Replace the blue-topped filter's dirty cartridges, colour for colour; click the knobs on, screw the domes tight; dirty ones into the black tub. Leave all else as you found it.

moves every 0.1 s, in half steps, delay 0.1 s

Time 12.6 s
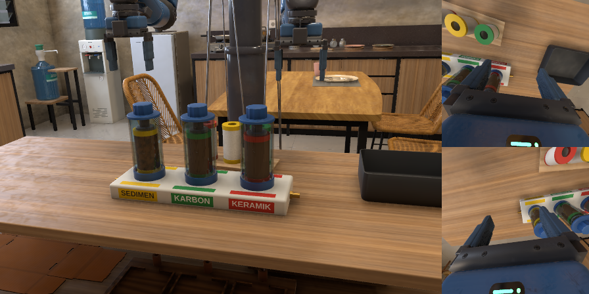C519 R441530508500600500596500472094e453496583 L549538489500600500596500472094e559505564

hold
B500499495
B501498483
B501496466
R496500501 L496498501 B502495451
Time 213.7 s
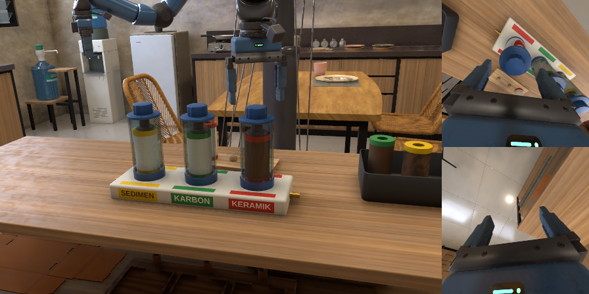C519 R377530623500600500538500407094e443496660 L518543453500600500401500484094e528497531

L500524502
L500554502
L500578500
L500584500
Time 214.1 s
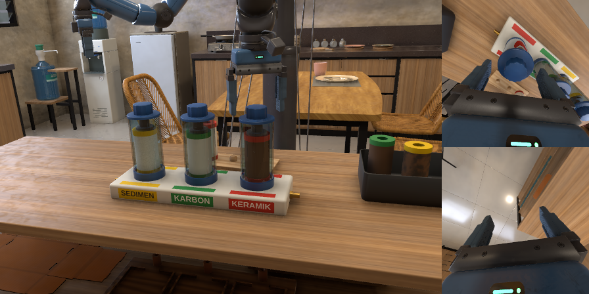C519 R377530623500600500538500407094e443496660 L518551453500600500401500484094e528497532

L500570500
L500548500
L500522500
hold
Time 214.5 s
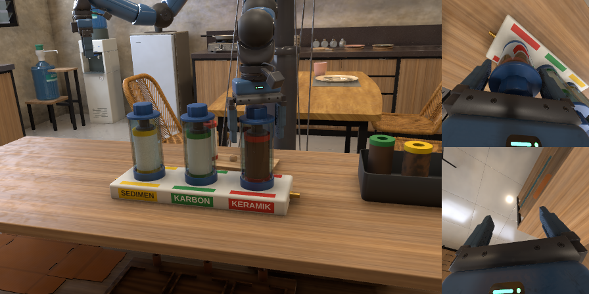C519 R377530623500600500538500407094e443496660 L518564453500600500401500484094e528497531

hold
hold
hold
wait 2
L502500498
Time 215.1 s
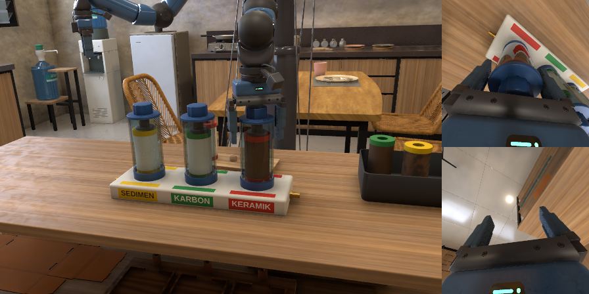C519 R377530623500600500538500407094e443496660 L518564453500600500401500484094e528497532

hold
L500498500
hold
hold
L500500500500500500460
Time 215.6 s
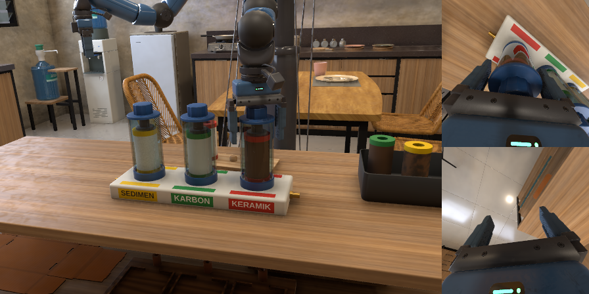C519 R377530623500600500538500407094e443496660 L518564453500600500401500484094e528497531

L500500500500500500460
L500498500500500500460
L500498500500500500460
L500498500500500500460
L500498500500500500490
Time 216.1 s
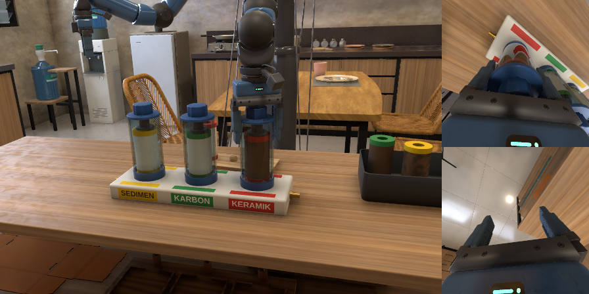C519 R377530623500600500538500407094e443496660 L518565453500600500401500484079e528497531

L500498500500476500490
L500498500500432500490
L500498500500400500500
L500498500500390500500
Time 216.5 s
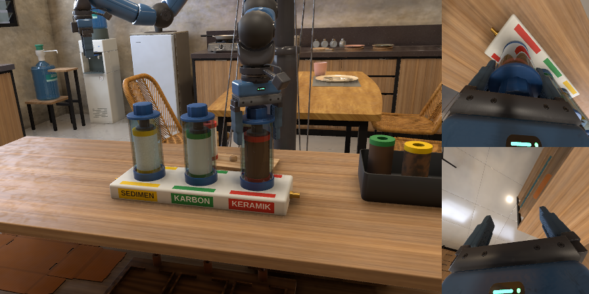C519 R377530623500600500538500407094e443496660 L518565453500600500408500462078e528497531

L500498500500390500500
L500498500500392500500
L500498500500392500500
L500498500500392500500
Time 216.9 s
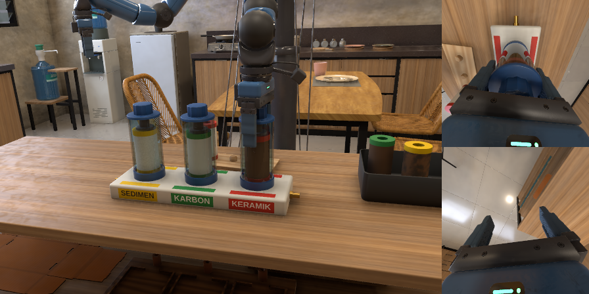C519 R377530623500600500538500407094e443496660 L518564453500600500466500406078e529497531

L500498500500392500500
L500498498500392500500
L500498498500392500500
L500498498500390500500
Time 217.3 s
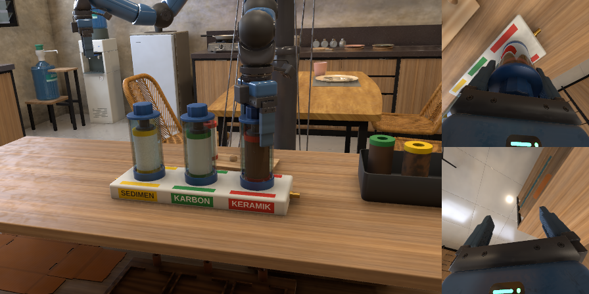C519 R377530623500600500538500407094e443496660 L518564453500600500546500411078e529497531

L500498498500390500500
L500498498500392500500
L500498498500392500500
L500498498500392500500
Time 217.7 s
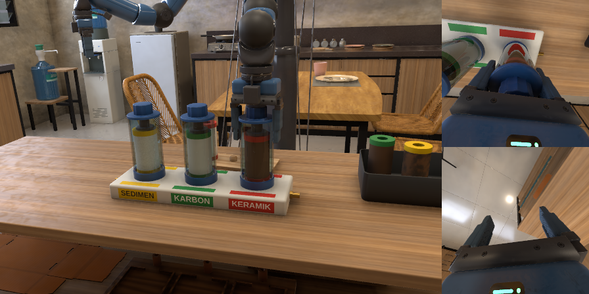C519 R377530623500600500538500407094e443496660 L518564453500600500596500474078e529497532

L500498498500390500500
L500498498500390500500
L500498498500392500500
L502498498500392500500
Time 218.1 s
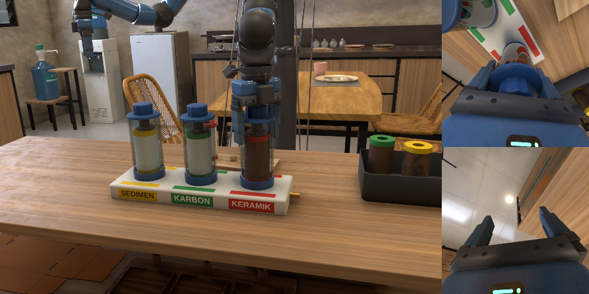C519 R377530623500600500538500407094e443496660 L518564453500600500585500553078e528497532

L502498500500392500500
L502498500500392500500
L500498500500390500500
L500498500500390500500
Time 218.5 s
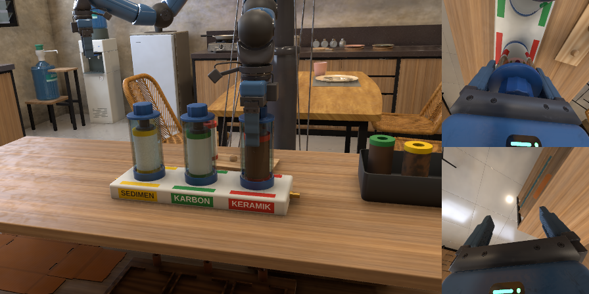C519 R377530623500600500538500407094e443496660 L518564453500600500519500598078e528497532

L500498500500392500500
L500498500500392502500
L500498500500392502500
L500498500500392500500
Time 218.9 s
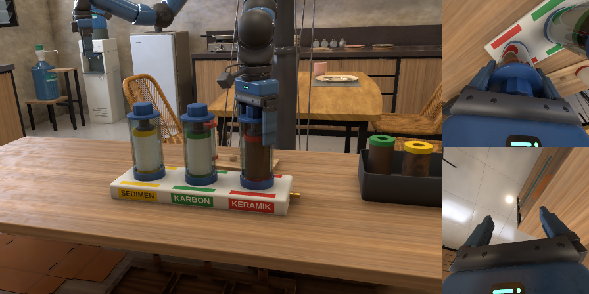C519 R377530623500600500538500407094e443496660 L518564453500600500440500580078e528497531

L500498500500416500500
L500498500500460500500
L500498500500490500500
hold
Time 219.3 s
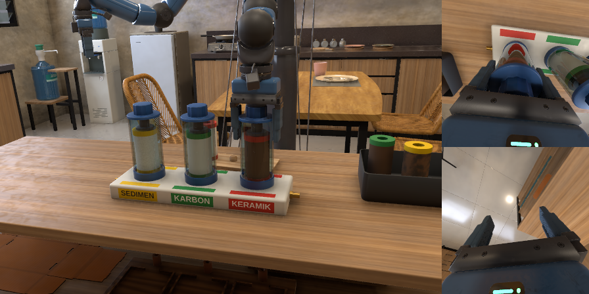C519 R377530623500600500538500407094e443496660 L518564453500600500406500534078e528497531

hold
L500498500500500500512
hold
hold
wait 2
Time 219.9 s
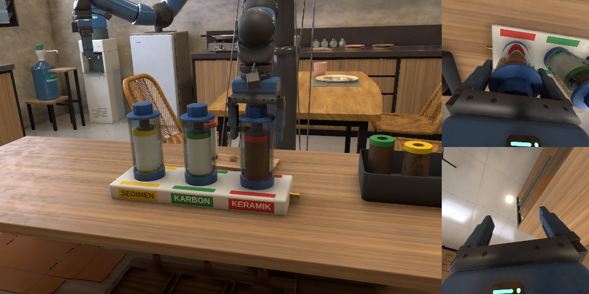C519 R377530623500600500538500407094e443496660 L518564452500600500406500533090e528497531

hold
L500500502500524500500
L500500502500566500500
L500500500500596502500
L500500500500606502500
